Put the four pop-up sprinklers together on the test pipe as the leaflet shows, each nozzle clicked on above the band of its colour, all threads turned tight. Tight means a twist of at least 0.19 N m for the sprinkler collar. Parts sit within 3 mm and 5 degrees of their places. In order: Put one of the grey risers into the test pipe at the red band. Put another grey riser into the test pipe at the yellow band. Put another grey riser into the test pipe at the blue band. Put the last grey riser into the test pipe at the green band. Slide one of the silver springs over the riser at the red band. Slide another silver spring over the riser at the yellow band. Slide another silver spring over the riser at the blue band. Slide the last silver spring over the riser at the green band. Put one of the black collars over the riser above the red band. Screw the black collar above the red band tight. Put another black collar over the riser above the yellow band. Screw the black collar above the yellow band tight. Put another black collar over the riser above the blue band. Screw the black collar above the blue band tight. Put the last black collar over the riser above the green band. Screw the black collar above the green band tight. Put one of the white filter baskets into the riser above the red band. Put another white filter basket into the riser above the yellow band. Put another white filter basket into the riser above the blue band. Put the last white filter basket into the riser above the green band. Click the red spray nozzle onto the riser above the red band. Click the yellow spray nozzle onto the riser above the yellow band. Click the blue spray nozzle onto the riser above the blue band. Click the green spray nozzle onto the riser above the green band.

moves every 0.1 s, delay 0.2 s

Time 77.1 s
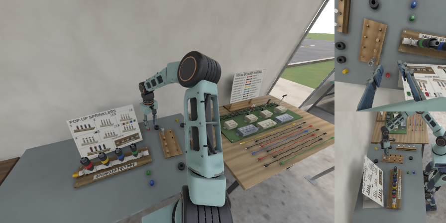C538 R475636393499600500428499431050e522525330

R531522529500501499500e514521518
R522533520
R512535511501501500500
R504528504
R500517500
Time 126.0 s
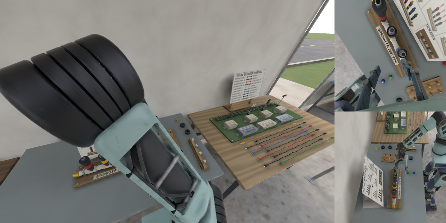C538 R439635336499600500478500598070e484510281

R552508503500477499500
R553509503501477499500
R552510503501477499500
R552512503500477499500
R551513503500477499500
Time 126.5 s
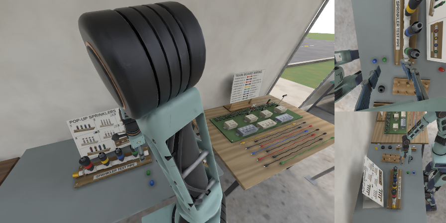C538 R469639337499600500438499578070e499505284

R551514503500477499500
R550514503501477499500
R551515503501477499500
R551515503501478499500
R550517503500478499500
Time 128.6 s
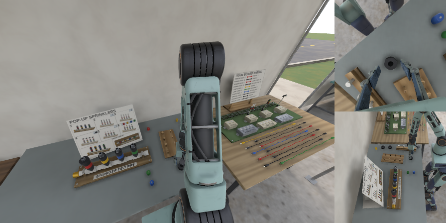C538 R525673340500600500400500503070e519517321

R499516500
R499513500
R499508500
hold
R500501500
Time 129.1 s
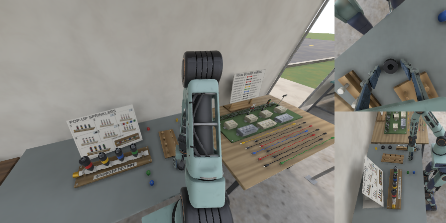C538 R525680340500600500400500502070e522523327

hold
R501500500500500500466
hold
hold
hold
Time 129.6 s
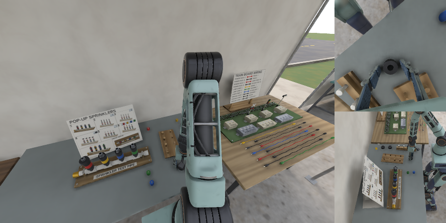C538 R525680340500600500400500502057e523523327

hold
hold
hold
hold
R499492500
R499483500
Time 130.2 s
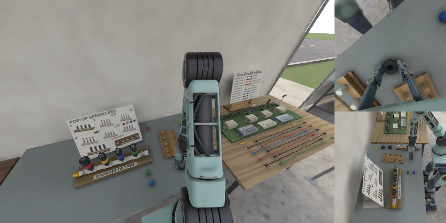C538 R525680340500600500400500502046e523523327

R495469499500496500500
R489458499500489500500
R478456499500478500500
R468460500500468499500
R459468500499458499500
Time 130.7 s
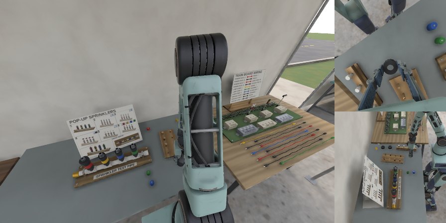C538 R521665340499600501400499490046e516513313

R453475500499452500500
R451480500500451500500
R452481500500451500500
R452482500500451500500
R452483500500451501500
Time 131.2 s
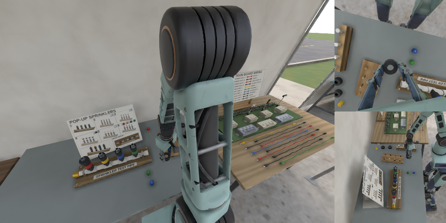C538 R495648340501600500449501414046e510505293

R451484500500450501500
R452485500500451501500
R452487500500450500500e488503504
R451489500500450500500e486505507
R452491499500451501500e486506510
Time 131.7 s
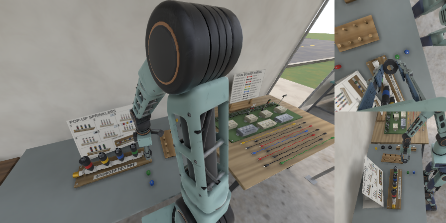C538 R468639340501600500541500409046e506505292

R452491500500451501500e487507513
R452492500500450501500e485510516
R452495500500450500500
R452496500500450501500
R452496500500451501500
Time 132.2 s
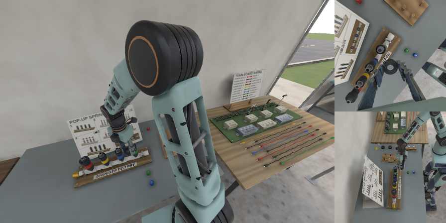C538 R441635340501600500598499481046e498510300

R452497500500451501500
R452497500501450501500
R453497500501452501500
R458498500500457501500
R469504500500467501500
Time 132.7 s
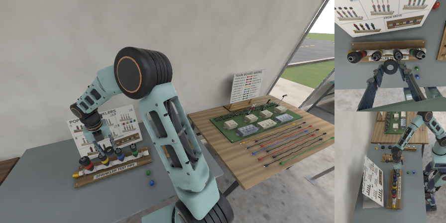C538 R415633340501600500573499568046e486521312

R479509500500479501500
R490509500500490501500
R497506500
hold
hold
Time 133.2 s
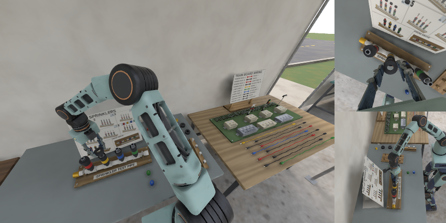C538 R405637340500600500545500589046e481528317

hold
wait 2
R500503501
R499506501
R499509501
R500512501
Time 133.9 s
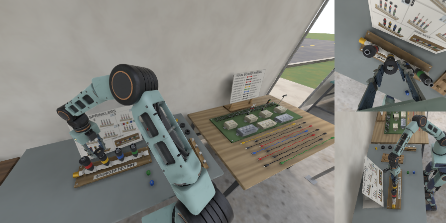C538 R405638341500600500545500589046e480528317

R500513500e499506506
R500512500e500506507
R500509500e499505505
R500507500
R500504500
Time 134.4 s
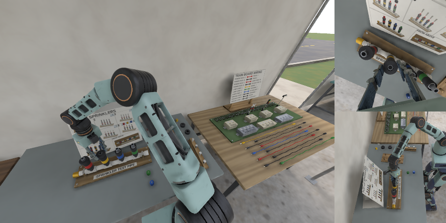C538 R405644341500600500545500589046e479531320

hold
hold
R500501500500522500500
R500502500500545500500
R500502499500553500500
R499502499500553500500
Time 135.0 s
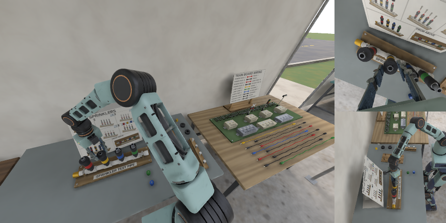C538 R405645341500600500557500582046e478531319

R499502499499555500500
R499502499499554500500
R499502499499554500500
R499502499500554500500
R498502499500554500500
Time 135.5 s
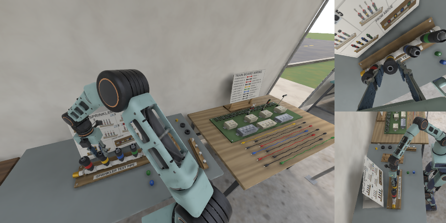C538 R405645341500600500599500485046e474528311

R498502499499554500500
R498502500499554500500
R498502500499554500500e489500484
R498502500500553500500
R497502500500554500500
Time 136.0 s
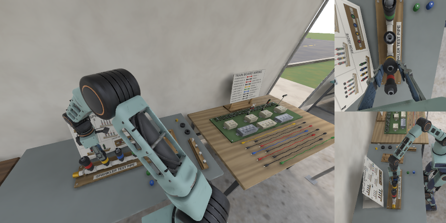C538 R405645341500600500538500408046e469527303

R497502500499554500500
R497502501499554500500
R497502501499554500500
R497502501499554501500
R498502501499554501500
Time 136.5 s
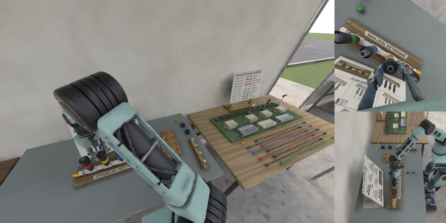C538 R405645341501600500441501419046e464528296

R498502501499553501500
R498502502499554501500
R498502502499554501500e490506486
R498502502500554501500
R499502502500554501500
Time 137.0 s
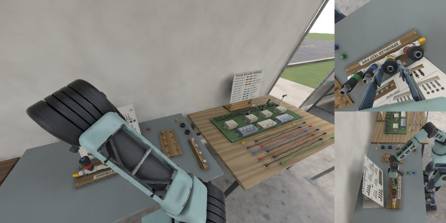C538 R405645341501600500400501499046e461529290

R499502502500555501500
R499502502500553500500
R499502502500554500500
R499502501500554500500
R499502501500555500500
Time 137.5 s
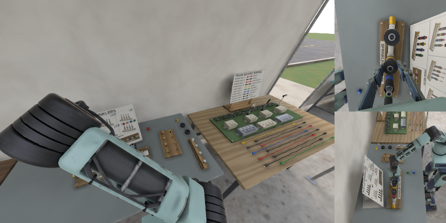C538 R405645341500600500456500590046e455533282

R499502501499554500500e488512486
R499502501499553500500
R499502501499550500500
R499502501499531500500
R499502501499511500500
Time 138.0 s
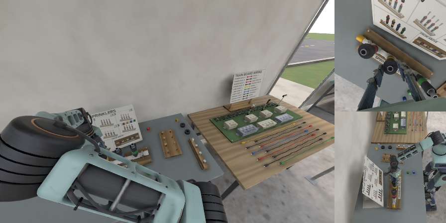C538 R405645341500600501545499589046e451537275

hold
hold
R499502501499500500513
hold
hold
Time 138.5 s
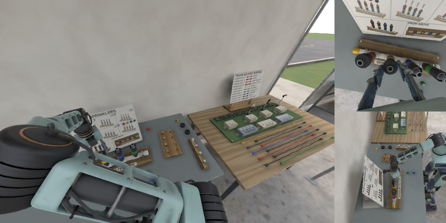C538 R405645341500600501568499573046e449539273

hold
R500500499500487500500
R500500499500466500500
R500500500500451500500
R500499500501446501500
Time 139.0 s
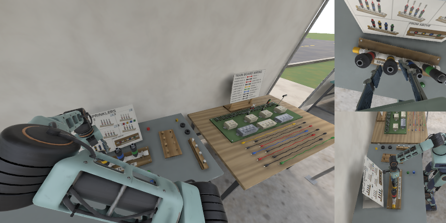C538 R405646341500600500557500582059e450538275

R500500500501446501500
R500500500500447500500
R500500500500447500500e507494511
R500499500501446500500
R500500499501447500500
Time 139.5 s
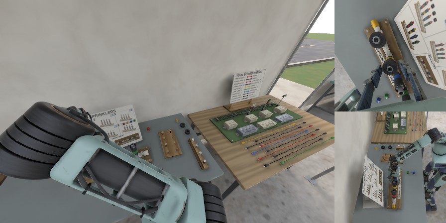C538 R405646341500600500460500591059e455533282

R500500500500447500500
R500500501500447500500
R500499500501447500500
R500499500500447501500
R500500500500446500500
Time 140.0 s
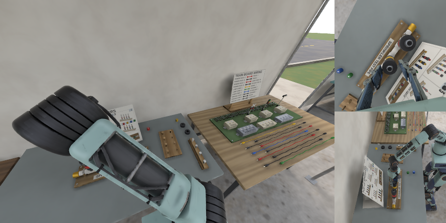C538 R405646341500600500401500513059e460530289

R500500501501446500500
R500500499500447500500
R501500499500447500500
R500500500500447500500e507499510
R500500500500447500500
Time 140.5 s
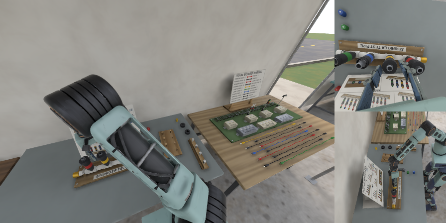C538 R405646341500600500438500422059e465528297

R500500500501447500500
R500500501501447501500
R500500500500446500500
R500500500500446500500
R500500499500446500500
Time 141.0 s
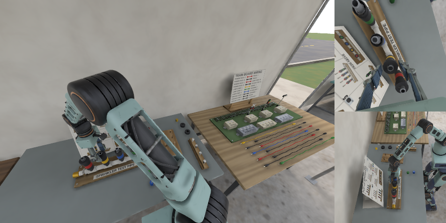C538 R405646341500600500534500406059e470528304

R500500500501446500500
R500500500501448500500
R500500500500447500500
R500500500500447500500e507503512
R500500500500447500500
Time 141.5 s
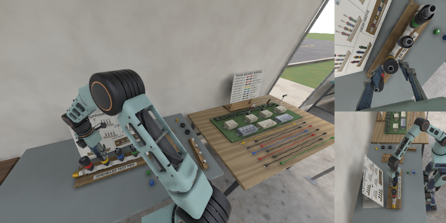C538 R405646341500600500598500481059e474529312

R500501499500447500500
R500500500500446500500
R500500500500446500500
R500500500500459501500
R500500500500481501500
